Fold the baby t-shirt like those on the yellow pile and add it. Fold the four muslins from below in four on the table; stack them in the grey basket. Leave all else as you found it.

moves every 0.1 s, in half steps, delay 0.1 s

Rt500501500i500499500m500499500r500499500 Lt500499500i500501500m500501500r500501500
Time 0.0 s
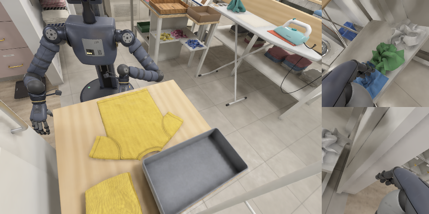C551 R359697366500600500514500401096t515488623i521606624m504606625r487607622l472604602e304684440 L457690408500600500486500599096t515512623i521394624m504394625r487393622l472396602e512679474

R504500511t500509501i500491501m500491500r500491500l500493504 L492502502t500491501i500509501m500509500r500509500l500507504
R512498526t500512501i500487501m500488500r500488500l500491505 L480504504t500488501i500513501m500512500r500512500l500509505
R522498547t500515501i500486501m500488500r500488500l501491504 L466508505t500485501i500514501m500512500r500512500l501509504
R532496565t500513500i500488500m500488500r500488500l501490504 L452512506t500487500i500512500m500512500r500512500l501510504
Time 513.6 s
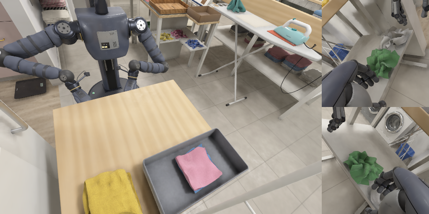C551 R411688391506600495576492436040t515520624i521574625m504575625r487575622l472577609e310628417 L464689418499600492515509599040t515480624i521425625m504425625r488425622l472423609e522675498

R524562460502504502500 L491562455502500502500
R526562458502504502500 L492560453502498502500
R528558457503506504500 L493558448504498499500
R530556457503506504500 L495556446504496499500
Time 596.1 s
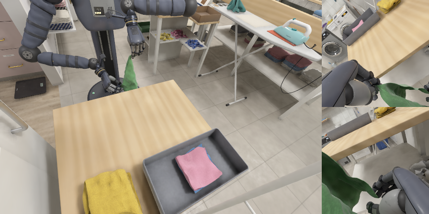C551 R453668424587550502502500400014t515532625i521561626m504561625r488564621l473564609e335627432 L473611431500600500455500590000t515446620i523445627m505461619r487453622l472451609e540560475

Rt500505500i500494500m500495500r500496500l500495500
Rt500505500i500494500m500495500r500496500l500495500
Rt500505500i500494500m500495500r500496500l500495500
Rt500505500i500494499m500495500r500496500l500495500
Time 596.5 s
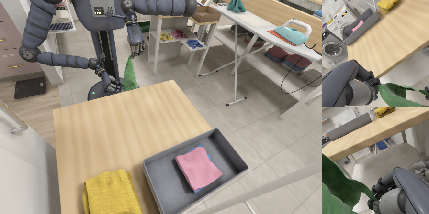C551 R453668424587550502502500400001t515538625i521554626m504555625r488559621l472558609e335627432 L474611431500600500455500590000t515446620i523445627m505461619r487453622l472451609e540560475

Rt500506500i500493498m500494500r500495500l500495500
Rt500507499m500494499r500495500l500495500
Rt500508499m500495500r500495500l500495500
Rt502518493i499490496m501496498r500493500
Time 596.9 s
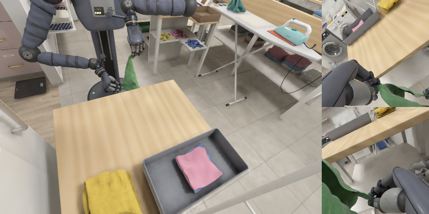C551 R453668424586550502502500400000t515540626i522552626m504548625r488553622l472551609e335627432 L474611431500600500455500590000t515446620i523445627m505461619r487453622l472451609e540560475

Rt504533484i497481492m501493496
Rt506545474i496473486m502488493
hold
Rt507540477i495475487
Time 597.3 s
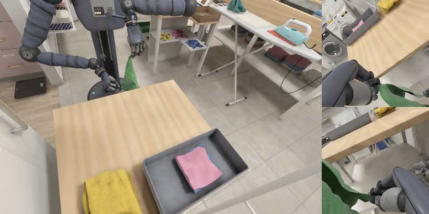C551 R453668424586550502503500400000t513548623i523550626m503547625r488547622l472549609e335627432 L474611431500600500455500590000t515446620i523445627m505461619r487453622l472451609e540560475

hold
R500500498
hold
hold
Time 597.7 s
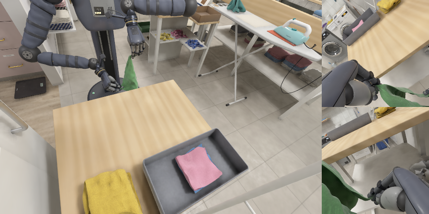C551 R453668424587550502503500400000t513551623i522550626m502547625r488547622l472549609e335626432 L474611431500600500455500590000t515446620i523445627m505461619r487453622l472451609e540560475

hold
hold
hold
hold
R500500498
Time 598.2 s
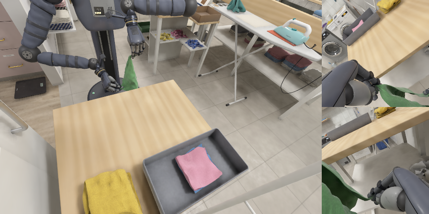C551 R453668424587550502503500400000t513551623i522550626m502547625r488547622l472549609e335626432 L473611431500600500455500590000t515446620i523445627m505461619r487453622l472451609e540560475

hold
hold
hold
hold
R500500498500494500500 L500500500500502500500
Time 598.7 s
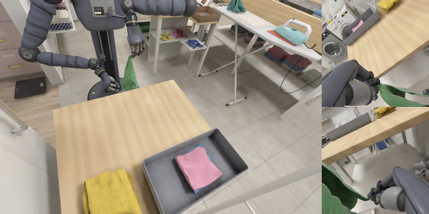C551 R453668423587550502503500400000t513551623i522550626m502547625r488547622l472549609e335626432 L473611431500600500455500590000t515446620i523445627m505461619r487453622l472451609e540560475

R497498496500484500500 L500500500500504500500
R494496491500476500500 L500500500500506502500
R492492489498468498500 L500500500500510502500
R492492489498466498500 L500500500500510502500
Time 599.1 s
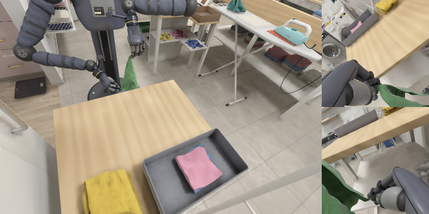C551 R452667423586550514516500401000t513551623i522550626m502547625r488547622l472549609e333623428 L473611431499600500459499591000t515446620i523445627m505461619r487453622l472451609e541560476

R492492489500466500500 L502500500498510500500
R492492489500466500500 L502500498498510500500
R490490490498464500500 L502500498500510502500
R490490490498464500500 L502498498500510502500
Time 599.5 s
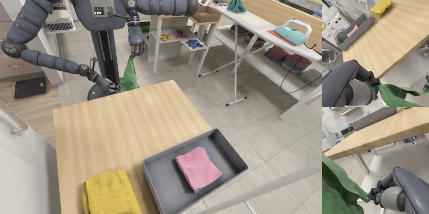C551 R450666421580550534540499409000t513552622i522550625m502547625r488547622l472549609e329614422 L474612431499600500466500594000t515445620i523445627m505461619r487453622l472451609e543561479

R492490489498466500500m503488493 L502498500498510502500
R492490489500466500500 L502500500498510500500
R490488492500466500500 L502500500498510500500
R490488492498464500500 L502500500498508500500
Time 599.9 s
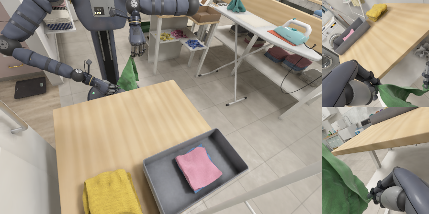C551 R448664420568550553562498422000t513554622i523550626m504548626r488547622l472549609e327609418 L474611430498600499473500596000t515445620i523445627m505461619r487453622l472451609e545561482

R490488492498464500500 L504500501498508502500
R490486490500466500500 L506500501498510502500
R488482490498468500500 L506500501498510500500
R486474491489474504500 L504498501498512500500
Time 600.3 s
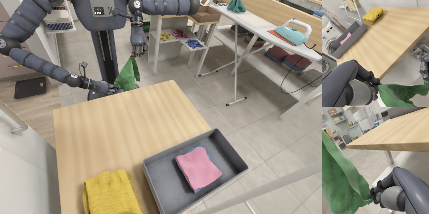C551 R445661418552551568580498440000t514554622i523550626m504548626r488547622l472549609e328608416 L475611430497600498479501598000t515445620i523445627m505461619r487453622l472451609e547562486

R482468490482482510500 L506498501498512502500
R477456486474488513500 L510494500498514502500
R474444485470492514500 L513492501496514503500
R474434483470492512500e478412472 L515490501496514503500
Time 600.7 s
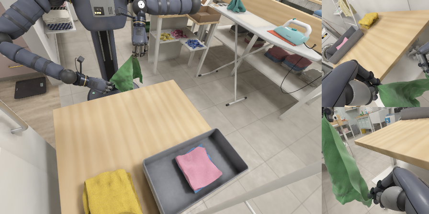C551 R440653415539565565587496451000t514555622i523550626m504548626r488547622l472549609e327599411 L477611430496600497489502599000t515445620i523445627m505461619r487453622l472451609e549562491

R476428482470492512500e479418480 L515490503498514502500
R482424483468494515500 L516488501498516502500
R489424486468494515500 L516488501496514503500
R496424491472498514500 L516484499496512503500
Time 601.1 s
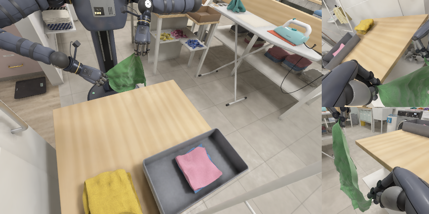C551 R435638411529582550590494457000t514555622i523550626m504548626r488547622l472549609e323582406 L480609430494600496499504600000t515445620i523445627m505461619r487453622l472451609e552562500

R503426493476502511500 L514482499496510503500
R506422491477506509500 L514478497498508502500e503484524
R506420489479506508500 L514476497498506500500
R508416488480506510500 L516472497498506500500
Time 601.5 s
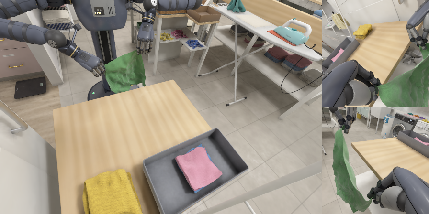C551 R435622409524591533589493456000t514555622i523550626m504548626r488547622l472549609e322574405 L483604430492599494506506600000t515445620i523445627m505461619r487453622l472451609e553560506

R510416490480506510500 L516470497498508502500
R512418487479508508500 L519466494496508503500
R511422485481508508500 L521464494
R516420487487510505500 L523456493496498503500
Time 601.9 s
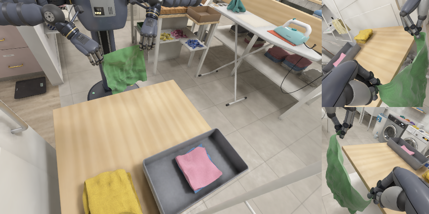C551 R437605405519597517587492452000t514555622i523550626m504548626r488547622l472549609e326567402 L487598429490599493511508599000t515445620i523445627m505461619r487453622l472451609e554558511

R522418487494514499500 L529448492497492505500
R531420490497516496500e537458480 L535440493497488507500
R539422492497516496500e547452478 L539438492497488507500
R545430493496516499500 L543442491495488505500
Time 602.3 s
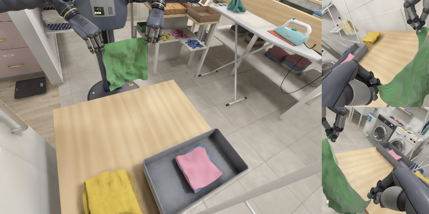C551 R443587402521597511582489444000t514555622i523550626m504548626r488547622l472549609e333559398 L493586427487599490505511599000t515446620i523445627m505461619r487453622l472451609e554555516

R549440492496516499500 L547448490495488505500
R551454490499516496500 L551458490497486507500
R553466489501516496500 L555470491499486506500
R559474490501516496500 L562476491499484504500
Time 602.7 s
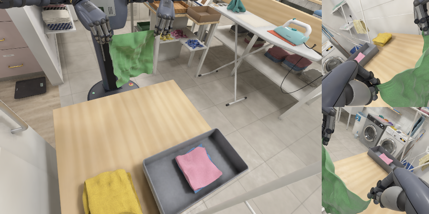C551 R453576400523597507574487434000t514555622i523550626m504548626r488547622l472549609e345551393 L503576425484598486495513599000t515446620i523445627m505461619r487453622l472451609e554553520

R566478493503516495500 L568478492499482504500
R570482494504516497500 L574480495499482504500
R574482493504518497500 L581482496499482504500e499500525
R580486494503518495500 L585486497499482506500e499500525
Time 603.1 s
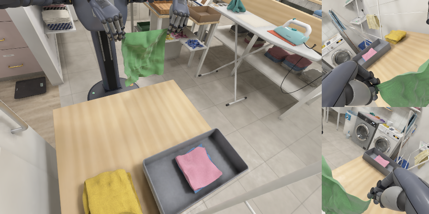C551 R468571398526596506566487426000t514555622i523550626m504548626r488547622l472549609e361547390 L518571424482597483482514597000t515446620i523445627m505461619r487453622l472451609e554554525

R583490495503516495500 L587490496499482506500e498502521
R569494496503512495500e567484507 L573494497499486504500
R546498497502510498500e546488507 L551496498500490502500
R522498498 L522498499500494500500
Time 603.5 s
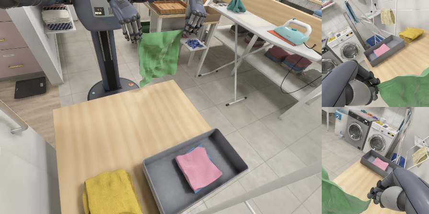C551 R484569397529595506557487419000t514555622i523550626m504548626r488547622l472549609e378544391 L535569423480596480470513595000t515446620i523445627m505461619r487453622l472451609e553554529

R504500499500502498500 L504500499
hold
hold
hold
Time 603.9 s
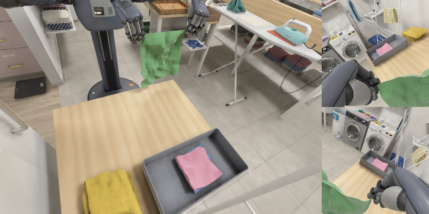C551 R485569397530595505556487418000t514555622i523550626m504548626r488547622l472549609e381543391 L537569423481596480469513594000t515446620i523445627m505461619r487453622l472451609e553555530

hold
hold
hold
hold
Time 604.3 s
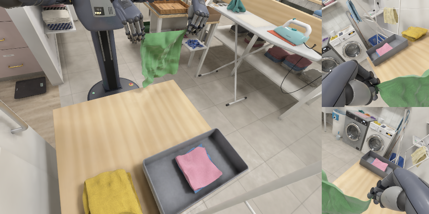C551 R485569397530595505556487418000t514555622i523550626m504548626r488547622l472549609e381543391 L537569423481596480469513594000t515446620i523445627m505461619r487453622l472451609e553555530

hold
hold
hold
hold
